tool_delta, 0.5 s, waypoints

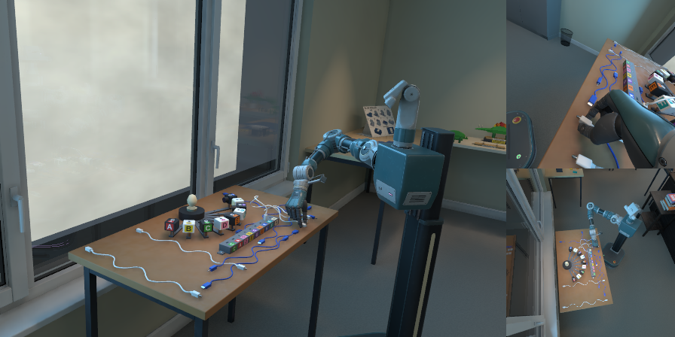R 251 695 1723, 21 97 -13, -54 1 -84, 3, tips 25 34 125, 18 59 127, 7 46 62, -10 43 56, -22 42 51. Base. Camera 714, 2 26 96, 100 -7 0

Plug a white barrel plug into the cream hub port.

R489499483500520501515t492490500i498511499m500498509r500498506l501498505 B500500500
